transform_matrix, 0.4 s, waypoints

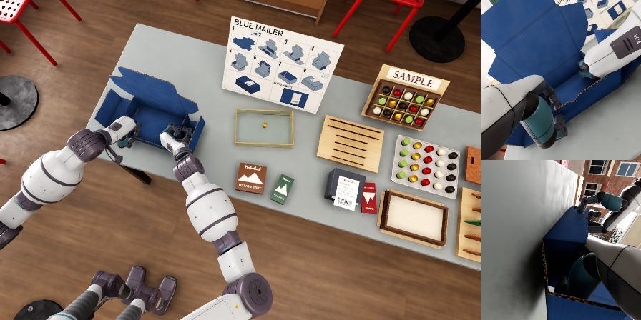R 770 -77 842, 89 -1 -45, 0 100 -1, 0, tips 25 44 135, 29 63 133, 9 56 78. L 670 87 839, 7 -1 -100, -99 11 -7, 0, tips 25 -45 132, 29 -64 133, 9 -56 79. Base. Camera 377 -411 1936, 29 6 -96, 29 -96 2
right matrix: -0.446 0.005 0.895 0.770 -0.005 1.000 -0.008 -0.077 -0.895 -0.009 -0.446 0.842; gripper: 0.000; thumb: 0.025 0.044 0.135; index: 0.029 0.063 0.133; middle: 0.009 0.056 0.078
left matrix: -0.111 -0.991 0.069 0.670 -0.994 0.110 -0.011 0.087 0.003 -0.070 -0.998 0.839; gripper: 0.000; thumb: 0.025 -0.045 0.132; index: 0.029 -0.064 0.133; middle: 0.009 -0.056 0.079
base: 0.000 0.000 0.000

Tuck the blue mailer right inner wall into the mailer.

right matrix: -0.423 0.001 0.906 0.770 -0.010 1.000 -0.006 -0.075 -0.906 -0.012 -0.423 0.836; thumb: 0.026 0.060 0.127; index: 0.031 0.051 0.125
left matrix: -0.115 -0.991 0.061 0.672 -0.993 0.115 -0.007 0.087 0.000 -0.062 -0.998 0.832; thumb: 0.025 -0.044 0.132; index: 0.029 -0.065 0.133; middle: 0.009 -0.055 0.080
